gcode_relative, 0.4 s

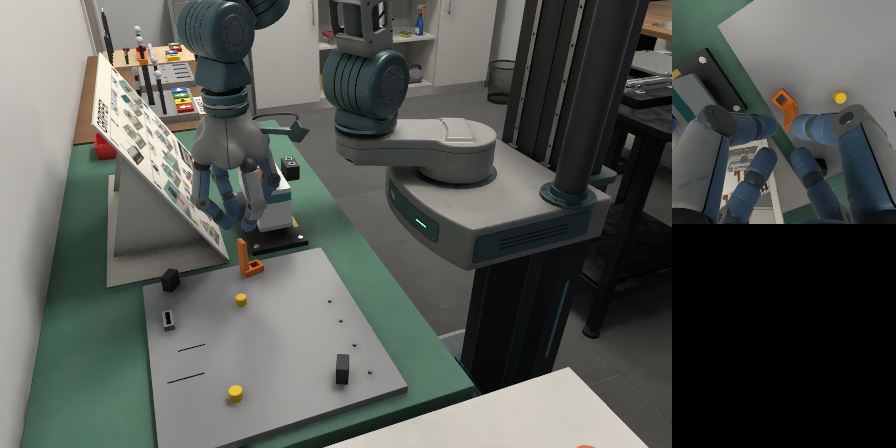R 472 67 969, -1 0 -100, 96 26 -1, 26, tips 0 -22 158, 22 0 157, 0 22 157, -23 0 157. Base. Camera 576 738 1359, -30 -79 -53, -93 36 -1

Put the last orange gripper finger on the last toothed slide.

G91 G1 X3.8 Y5.7 Z-13.3 A0.0 B0.0 C0.0 S25.6
